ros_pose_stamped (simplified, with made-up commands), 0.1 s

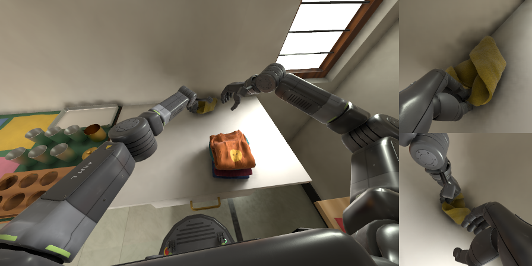R 569 -221 987, 12 7 -99, 86 49 14, 40, tips 15 19 124, 21 75 125, 4 74 125, -12 75 122, -28 77 109. L 696 -75 855, 9 -3 -100, -96 27 -9, 0, tips 16 -43 124, 22 -56 127, 5 -41 122, -13 -46 122, -28 -49 109. Base. Head -8 48. Camera 90 -15 1382, 63 -9 -77, -14 -99 0
right_pose: {position: {x: 0.5691, y: -0.2212, z: 0.9870}, orientation: {x: 0.504, y: 0.861, z: 0.058, w: 0.035}}
right_gripper: {position: 0.0402}
right_thumb: {thumb_x: 0.0153, thumb_y: 0.0192, thumb_z: 0.1244}
right_index: {index_x: 0.0210, index_y: 0.0746, index_z: 0.1252}
right_middle: {middle_x: 0.0036, middle_y: 0.0742, middle_z: 0.1254}
right_ring: {ring_x: -0.0124, ring_y: 0.0749, ring_z: 0.1221}
right_little: {little_x: -0.0280, little_y: 0.0772, little_z: 0.1091}
left_pose: {position: {x: 0.6959, y: -0.0752, z: 0.8545}, orientation: {x: -0.605, y: 0.795, z: -0.037, w: 0.026}}
left_gripper: {position: 0.0000}
left_thumb: {thumb_x: 0.0159, thumb_y: -0.0433, thumb_z: 0.1244}
left_index: {index_x: 0.0217, index_y: -0.0556, index_z: 0.1271}
left_middle: {middle_x: 0.0049, middle_y: -0.0412, middle_z: 0.1224}
left_ring: {ring_x: -0.0126, ring_y: -0.0465, ring_z: 0.1220}
left_little: {little_x: -0.0279, little_y: -0.0492, little_z: 0.1093}
base: {forward: 0.0000, left: 0.0000, turn_left: 0.000}
head: {pan: -0.140, tilt: 0.837}

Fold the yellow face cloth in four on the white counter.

right_pose: {position: {x: 0.5691, y: -0.2206, z: 0.9871}, orientation: {x: 0.504, y: 0.861, z: 0.058, w: 0.035}}
right_gripper: {position: 0.0400}
right_thumb: {thumb_x: 0.0154, thumb_y: 0.0191, thumb_z: 0.1246}
right_index: {index_x: 0.0210, index_y: 0.0746, index_z: 0.1253}
right_middle: {middle_x: 0.0036, middle_y: 0.0740, middle_z: 0.1254}
right_ring: {ring_x: -0.0123, ring_y: 0.0750, ring_z: 0.1220}
right_little: {little_x: -0.0280, little_y: 0.0773, little_z: 0.1090}
left_pose: {position: {x: 0.6892, y: -0.0709, z: 0.8750}, orientation: {x: -0.605, y: 0.795, z: -0.037, w: 0.025}}
left_thumb: {thumb_x: 0.0221, thumb_y: -0.0856, thumb_z: 0.0972}
left_index: {index_x: 0.0184, index_y: -0.0261, index_z: 0.1128}
left_middle: {middle_x: 0.0050, middle_y: -0.0347, middle_z: 0.1181}
left_ring: {ring_x: -0.0126, ring_y: -0.0464, ring_z: 0.1220}
left_little: {little_x: -0.0278, little_y: -0.0499, little_z: 0.1093}
